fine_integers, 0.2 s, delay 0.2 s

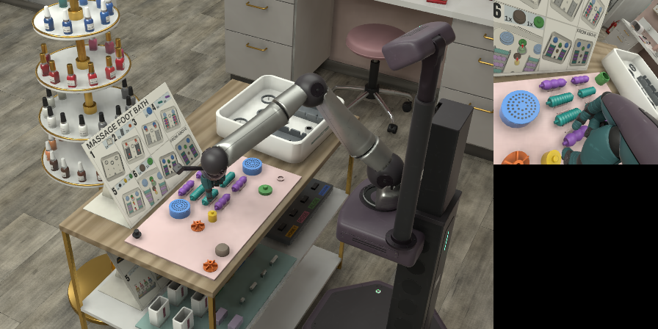R 510 298 95, 0 -1 -100, 60 -80 0, 16, tips 15 25 124, 15 69 125, 6 43 74, -10 40 66, -21 39 60. Base. Camera -449 1700 1474, 41 -69 -60, -86 -51 0
50991,29762,9517,29724,10002,-55,1638,1483,2487,12412,1500,6906,12522,620,4344,7384,-971,4021,6575,-2144,3913,6004,0,0,0

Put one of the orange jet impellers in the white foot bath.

50925,36449,6693,29365,11237,-50,1712,1433,2413,12437,1472,6931,12521,613,4340,7390,-976,3985,6520,-2124,3915,6018,-26,23,0
